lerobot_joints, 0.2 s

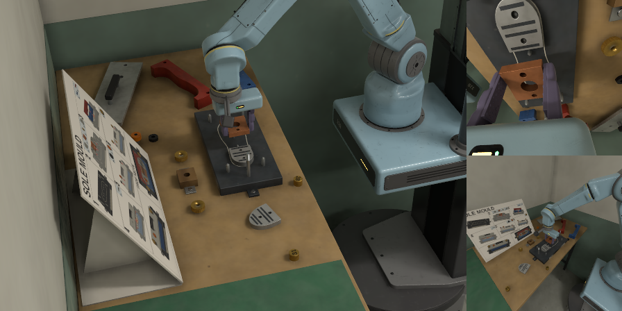R joints -24 26 -10 104 -10 57 85, 525 142 82, 1 0 -100, 100 3 1, 48. Torso joints 454. Base. Camera 808 1521 1106, -16 -77 -62, -97 24 -4
{"j1.pos": -24.2, "j2.pos": 26.2, "j3.pos": -9.6, "j4.pos": 104.3, "j5.pos": -9.7, "j6.pos": 57.5, "j7.pos": 84.8, "grip.pos": 66, "t1.pos": 453.8, "forward.pos": 0.0, "left.pos": 0.0, "turn_left.pos": 0.0}

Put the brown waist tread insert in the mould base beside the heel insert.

{"j1.pos": -23.8, "j2.pos": 27.8, "j3.pos": -10.2, "j4.pos": 106.3, "j5.pos": -7.4, "j6.pos": 53.2, "j7.pos": 87.4, "grip.pos": 52, "t1.pos": 453.9, "forward.pos": 0.0, "left.pos": -0.1, "turn_left.pos": 0.0}
